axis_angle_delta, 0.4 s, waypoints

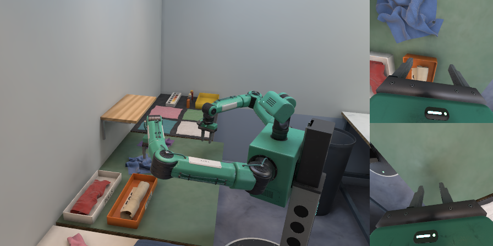R 519 -194 915, 1 1 -100, 100 -1 1, 40. L 640 204 941, 1 0 -100, -94 -33 -1, 93. Base. Camera -178 1357 1754, 44 -80 -39, -86 -50 5

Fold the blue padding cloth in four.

right position: 0.0 0.0 0.0; rotation: 0.98 -0.20 0.09 0.1
left position: 2.2 -7.1 0.4; rotation: -0.98 0.14 0.17 0.5; gripper: 10.4
base: 0.0 0.0 0.0
